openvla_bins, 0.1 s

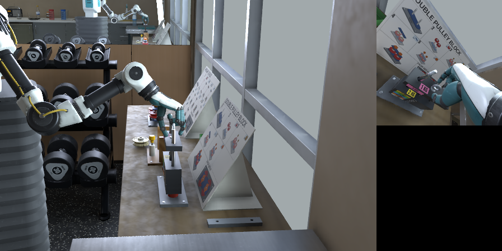R -50 22 1431, 8 99 14, 99 -9 9, 18, tips 15 24 125, 15 71 125, 7 43 74, -10 40 66, -21 39 60. Base. Camera 661, 2 -95 -30

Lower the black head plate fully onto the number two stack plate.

128 128 128 128 128 128 33 128 130 128 128 126 128 128 128 128 128 128 128 128 128 128 128 128 128
